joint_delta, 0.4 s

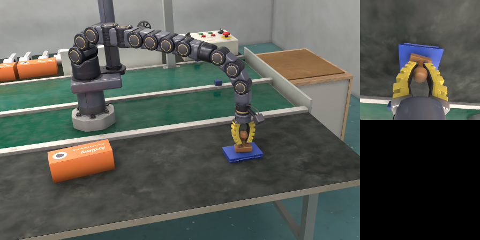R joints -50 30 -1 2 -3 26 50, 389 458 60, 7 0 -100, 4 -100 1, 12. Camera 1419 74 687, -88 16 -45, 20 98 -5

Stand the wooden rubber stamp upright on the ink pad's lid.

R501500500502501497499537
